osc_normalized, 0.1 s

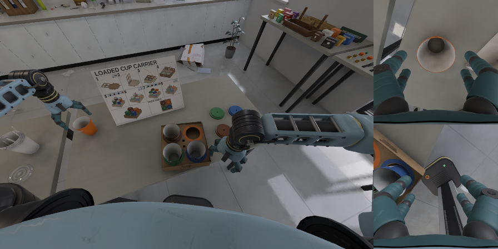R 302 -120 151, 0 0 -100, -57 -82 0, 79, tips 19 -48 131, 19 48 131, -19 48 131, -19 -48 131. L 442 586 128, 0 0 -100, 83 -55 0, 95, tips 18 56 131, 19 -56 131, -19 -56 131, -19 56 132. Base. Head 6 56. Camera 124 9 632, 55 5 -83, 10 -100 0

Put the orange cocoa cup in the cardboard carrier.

[0.000, 0.000, 0.000, 0.000, 0.000, 0.000, -0.41, 0.000, 0.000, 0.000, 0.000, 0.000, 0.000, 0.000, 0.000, 0.000, 0.000, 0.000, 0.000, -0.001, 0.000, -0.026, 0.000, 0.000, 0.000, -0.53, 0.000, -0.051, 0.000, 0.000, 0.046, 0.000, 0.000, 0.054, 0.000, 0.000, -0.047, 0.000, 0.000, 0.000, 0.000, 0.000, 0.000]
